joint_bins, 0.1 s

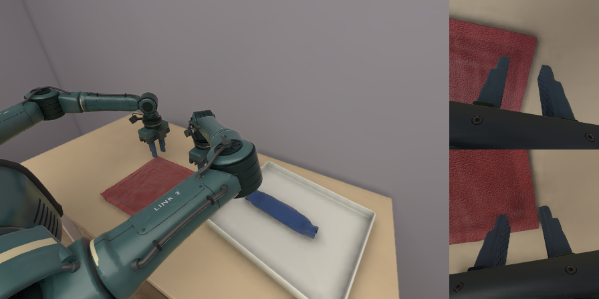R joints 99 18 -109 72 -77 78 -39, 548 -90 46, 0 0 -100, 100 0 0, 34. L joints 92 28 -97 75 94 -85 -42, 550 146 47, 0 -1 -100, 100 0 0, 34. Torso joints 275. Base. Camera 99 -435 548, 70 42 -58, 52 -85 1

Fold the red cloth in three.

124 127 128 126 126 126 127 79 124 127 128 126 125 130 129 79 127 128 128 128
